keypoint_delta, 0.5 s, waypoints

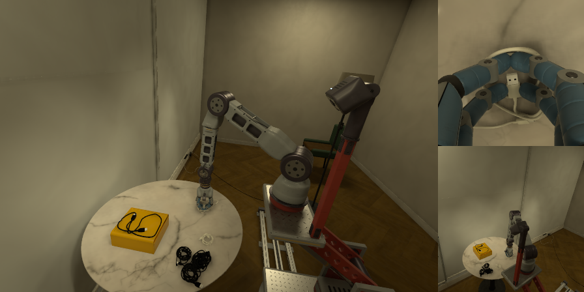R -9 820 979, 4 100 0, -100 4 -2, 0, tips 18 -6 145, 18 7 145, -18 16 146, -18 -11 146. Base. Camera 835, 4 39 92, 100 -9 0

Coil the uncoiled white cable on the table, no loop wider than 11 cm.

R501502500530499501469502499t501483502i500517503m500501501r500493501 B500500500
